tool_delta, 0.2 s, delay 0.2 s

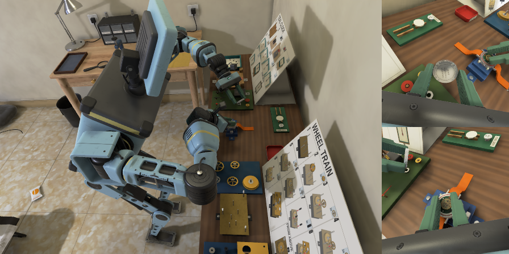R 74 836 830, 66 61 45, 55 2 -83, 19. L 124 818 956, 42 58 -69, -86 1 -51, 42. Base. Camera 1747, -9 71 70, 99 13 0

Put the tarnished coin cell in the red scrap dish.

R507503496499500501495 L500500500500500500490 B500500500
